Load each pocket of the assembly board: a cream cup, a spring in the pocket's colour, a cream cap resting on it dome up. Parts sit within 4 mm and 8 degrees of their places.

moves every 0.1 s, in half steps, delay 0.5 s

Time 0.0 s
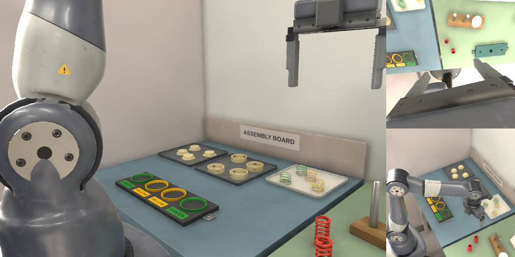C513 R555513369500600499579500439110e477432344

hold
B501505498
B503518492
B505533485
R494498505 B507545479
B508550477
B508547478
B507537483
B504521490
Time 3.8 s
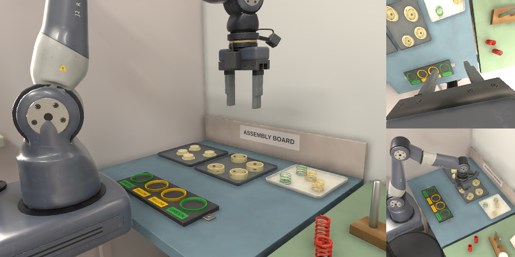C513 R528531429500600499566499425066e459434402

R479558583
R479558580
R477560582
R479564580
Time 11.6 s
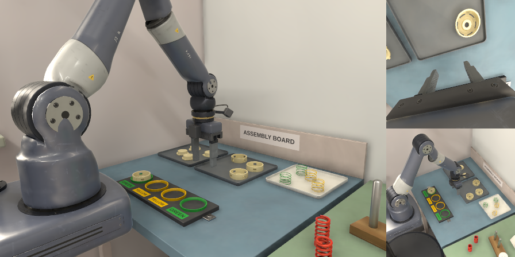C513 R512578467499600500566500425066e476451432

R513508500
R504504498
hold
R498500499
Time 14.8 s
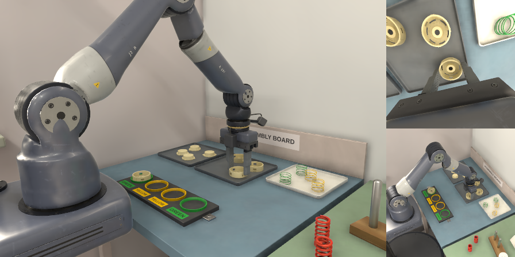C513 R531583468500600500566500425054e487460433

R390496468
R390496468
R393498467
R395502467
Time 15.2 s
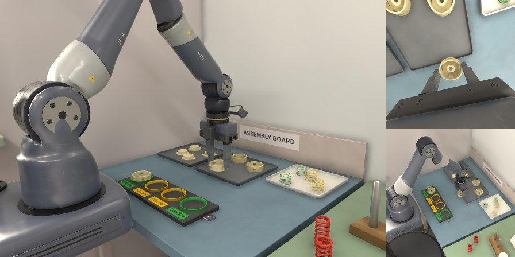C513 R511578462500600500566500425054e475449429

R403506471
R429510479
R462512487
R485510493
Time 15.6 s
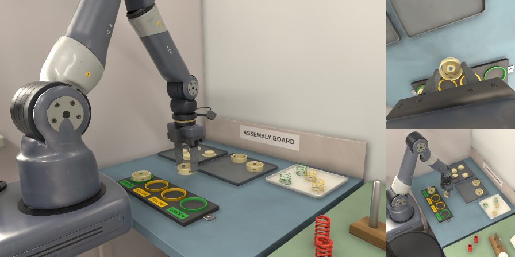C513 R488577455501600500566500425054e463442426

R494506498
hold
R501500498
hold
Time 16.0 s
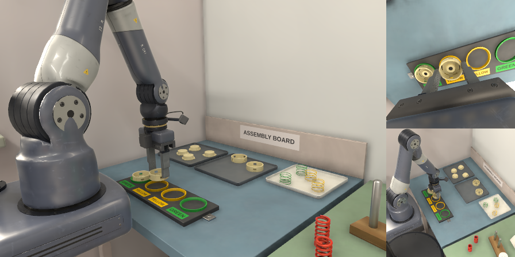C513 R472579451500600500566500425054e456440427

R501500498
hold
hold
hold
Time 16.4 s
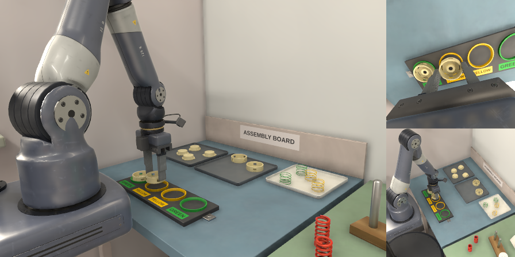C513 R471580451500600500566500425054e457441428

R501500498
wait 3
R498506499
R498514499
R500518497
R501518498
R501512498
R500508500
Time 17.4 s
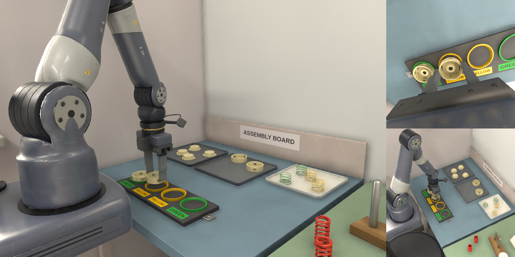C513 R472580451500600500566500425054e457441429

hold
hold
hold
R500500497500500500511
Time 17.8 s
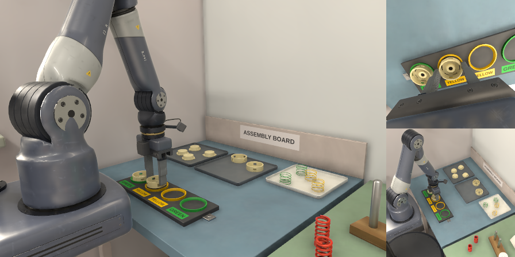C513 R471584451500600500566500425054e460444432

hold
hold
hold
R503488500
R507470501
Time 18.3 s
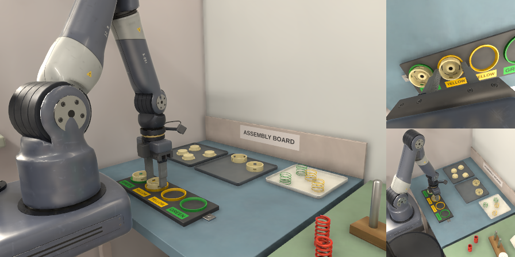C513 R471585451500600500566500425054e460444433

R528462510
R561468526
R588480538
R597492539
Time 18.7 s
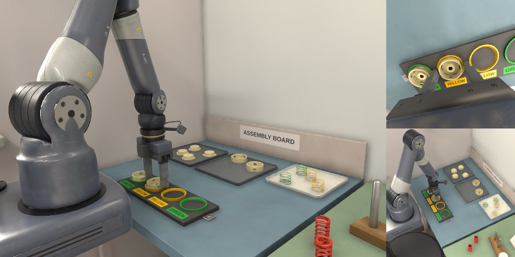C513 R471585450500600500566500425065e459444432

R597500539
R597500539
R598500541
R598500541
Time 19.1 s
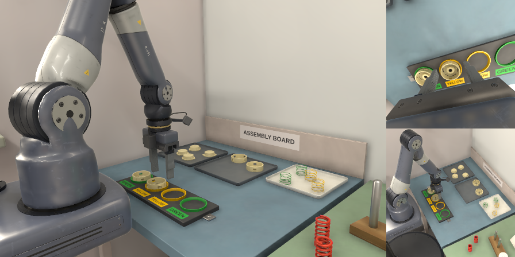C513 R481578455500600500566500425065e461442427

R598500541
R598500541
R598500541
R597500539
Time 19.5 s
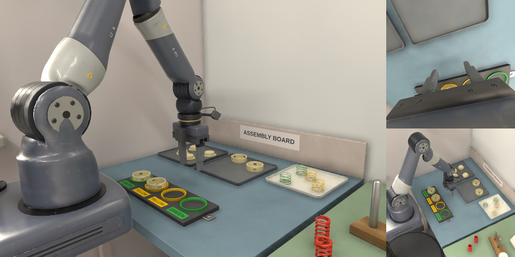C513 R502578463500600500566500425065e472449431

R592504538
R588508538
R570512528
R543512517
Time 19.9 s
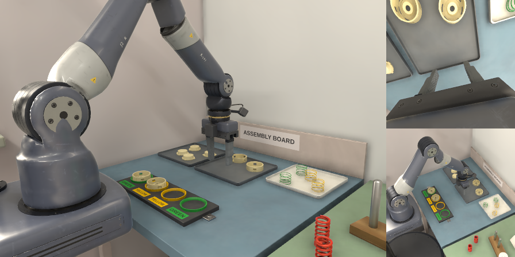C513 R524578472499600500566500425065e483458435

R519510508
R506506502
hold
hold
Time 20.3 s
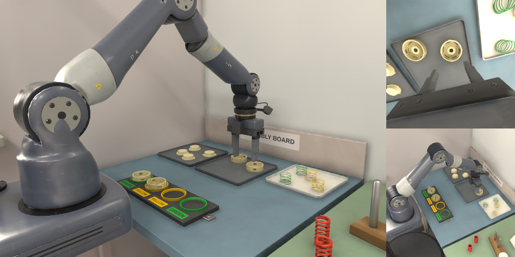C513 R543580481499600499566500425065e492470439

hold
R500498500
R500500500
R501506498
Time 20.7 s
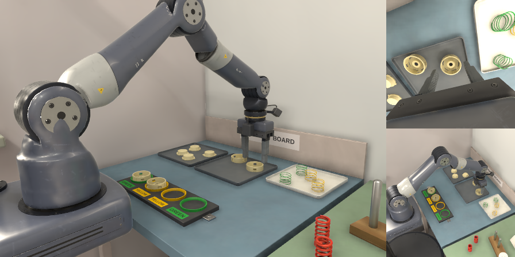C513 R548582482500600500566500425065e494473440

R501514498
R500520497
R500520497
R500514497
R500510500
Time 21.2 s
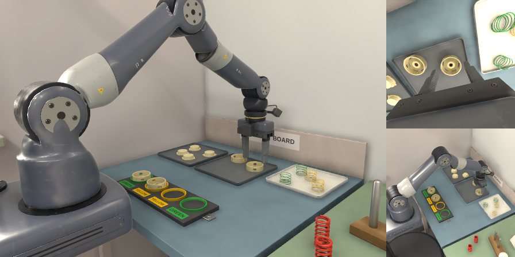C513 R548582483500600500566500425065e494474440

hold
R498500499
R498498499500500500487
hold
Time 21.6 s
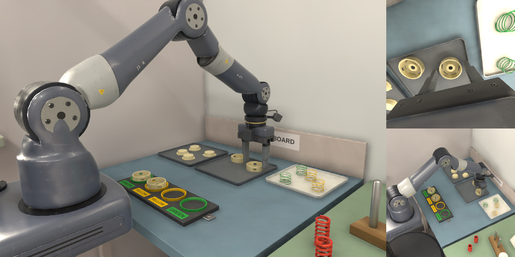C513 R548587482500600500566500425065e495476441

hold
hold
hold
R500498497500500500497
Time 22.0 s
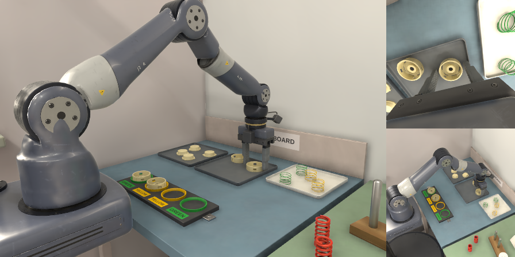C513 R548587483500600500566500425061e495477441

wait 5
R497498497
hold
hold
hold
R497478497
R491458492
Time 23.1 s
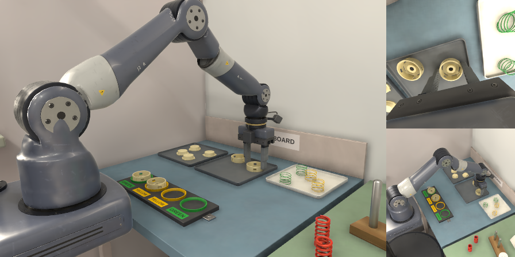C513 R548587482500600500566500425054e495477441

R467454474
R440464454
R423476443
R417488438
R418496436
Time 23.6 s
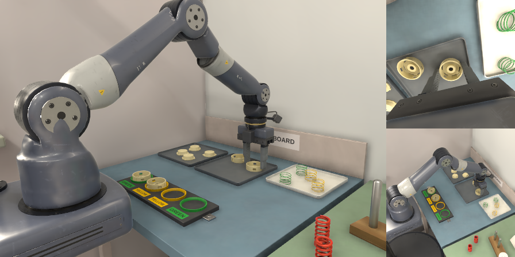C513 R547584482500600500566500425054e494473440

R416496435
R416496435
R415498434
R416498435
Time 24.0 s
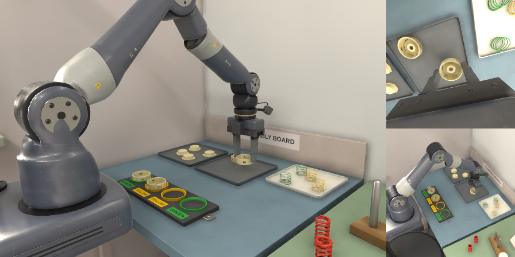C513 R534578472500600500566500425054e485459433

R417496438
R415496437
R416500435
R421504439
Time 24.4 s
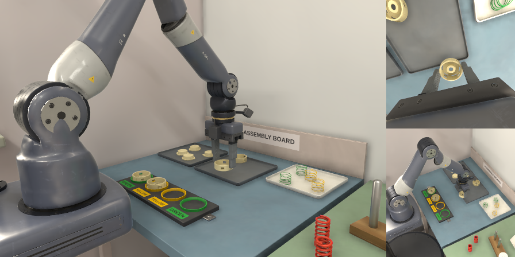C513 R516577459500600500566500425054e476449426

R430508446
R452512464
R475512480
R491508492
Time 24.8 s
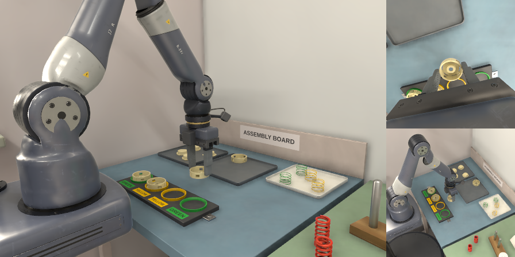C513 R498577445500600500566500425054e468442420

R495504496
hold
hold
hold
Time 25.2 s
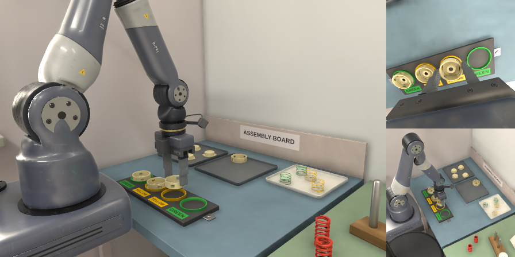C513 R485579436500600500566500425054e465440418

hold
R501500498
R503500500
hold
hold
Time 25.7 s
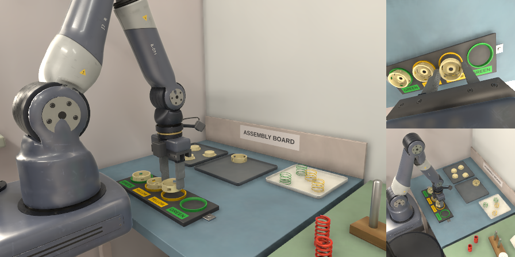C513 R484580435500600500566500425054e465440419

hold
R500506500
R502514501
R503520500
R501520498
R500514500
R500508500
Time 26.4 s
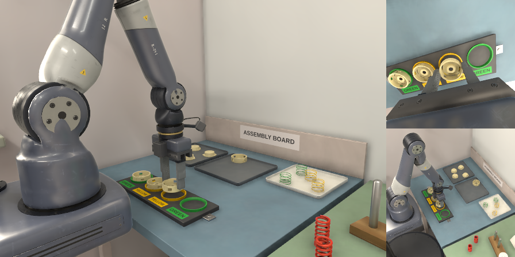C513 R485580435500600500566500425054e466441419

hold
R500502497
hold
hold
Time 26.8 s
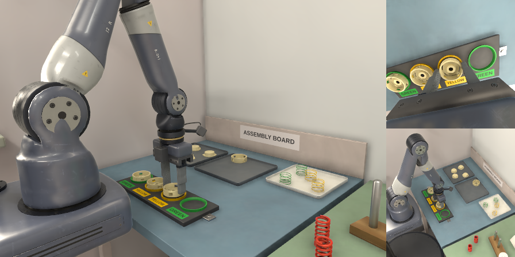C513 R485584436500600500566500425054e470443422

R500500500500500500511
hold
hold
hold
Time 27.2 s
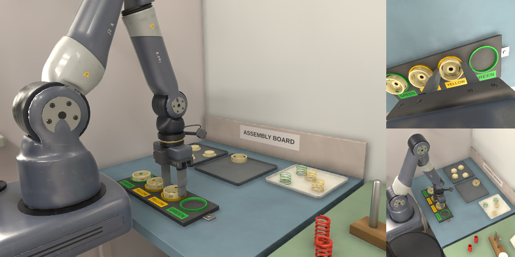C513 R485585436500600500566500425054e470444423

R500496500
R503478503
R510462513
R531464541
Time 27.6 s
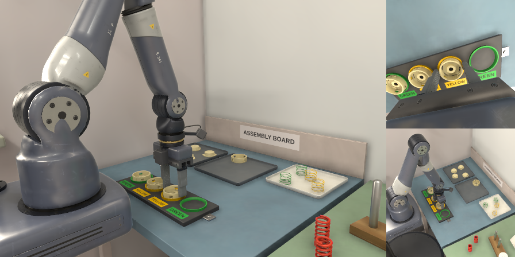C513 R485585436500600500566500425065e470444423

R553476568
R566488584
R567496585
R568500588
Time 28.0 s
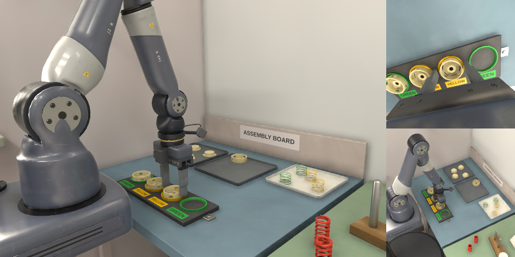C513 R485582436500600500566500425065e467441420

R565500586
R568500588
R569500586
R567500585
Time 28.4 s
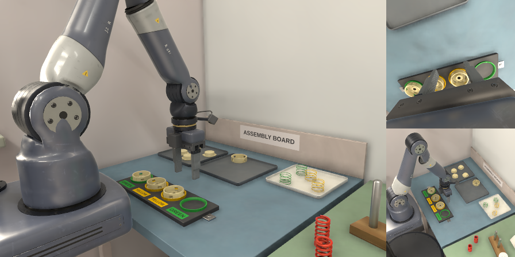C513 R497578451500600499566500425065e470445426

R566498587
R568500588
R566502587
R564504583
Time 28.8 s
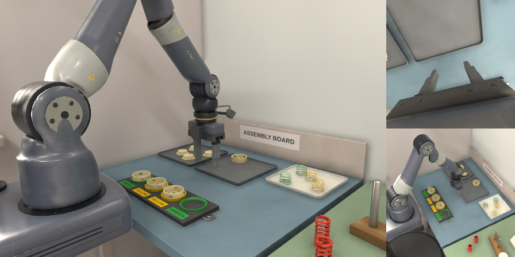C513 R512578470500600499566500425065e476454435

R558508575
R543512552
R525512530
R510506510
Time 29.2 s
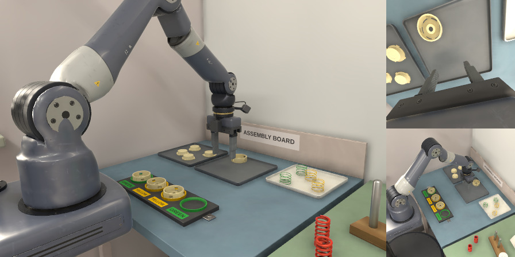C513 R527578489499600499566500425065e483467444

R503504503
hold
hold
hold
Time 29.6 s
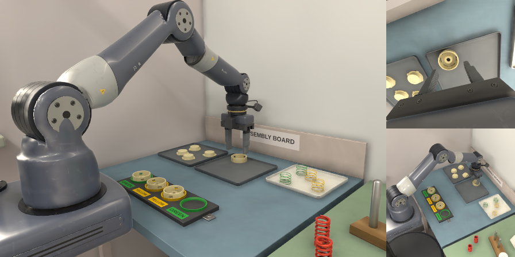C513 R537581503500600499566500425065e488479451

hold
hold
R500496497
hold
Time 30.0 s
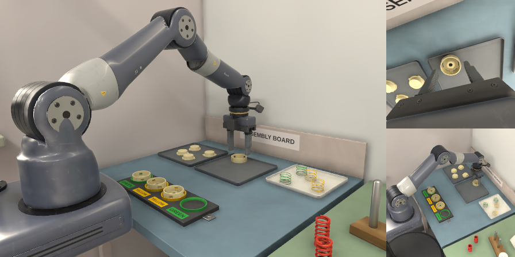C513 R538582504500600499566500425065e488480451

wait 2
R498508499
R498516499
R498520499
R500518497
R500514497
R500508497
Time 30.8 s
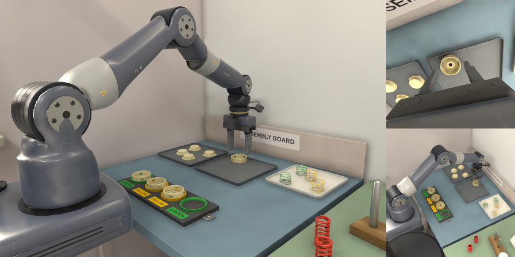C513 R538582504500600500566500425065e488480451

hold
R498500499
R498498499502500501487
hold
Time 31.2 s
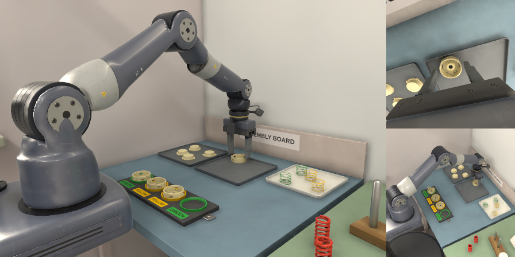C513 R538586504500600499566500425065e489483452

R501498498
hold
hold
hold
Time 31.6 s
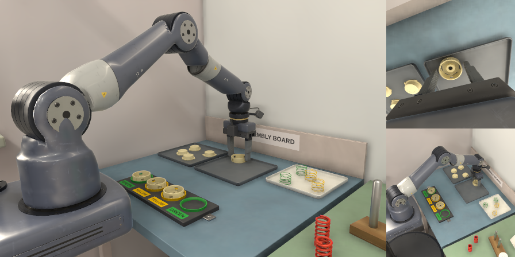C513 R538587504500600500566500425065e489483452

R498478496
R494458488
R481454459
R467464427
R456476408
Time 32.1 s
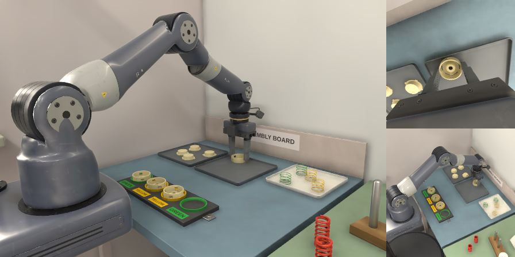C513 R538587504499600500566501425054e489483452

R454490404
R454496401498500499500
R454496401
R453496403
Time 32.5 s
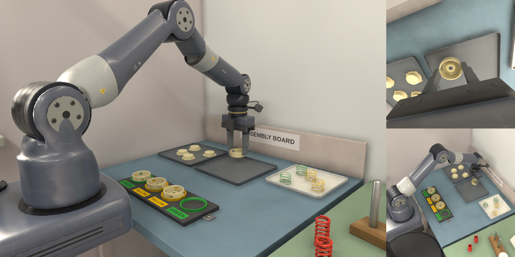C513 R534579496500600500566500425054e486471446

R452498400
R452498400
R452496400
R454496401
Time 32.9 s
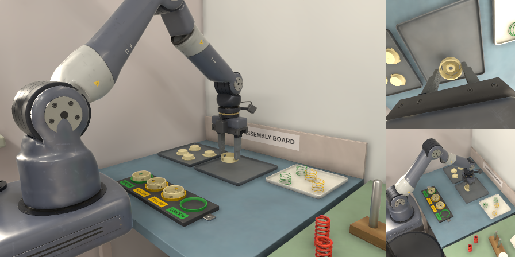C513 R524578476500600500566500425054e481457436

R454498404
R454500404
R453500403
R456504408
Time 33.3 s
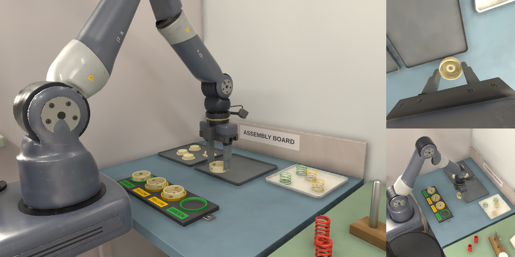C513 R514577454500600500566500425054e476448425

R460508416
R472510442
R485512467
R496510486
